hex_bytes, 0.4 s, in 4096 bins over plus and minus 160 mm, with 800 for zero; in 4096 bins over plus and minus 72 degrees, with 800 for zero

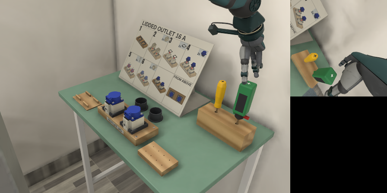R 317 359 677, 7 95 -29, 66 17 74, 57, tips 15 -3 125, 15 96 126, 7 43 74. Base. Camera 608, 0 54 84, 100 -1 0

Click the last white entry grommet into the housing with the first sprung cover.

85982994B7F17F57EEA3D80185880A801779804800800800800800800
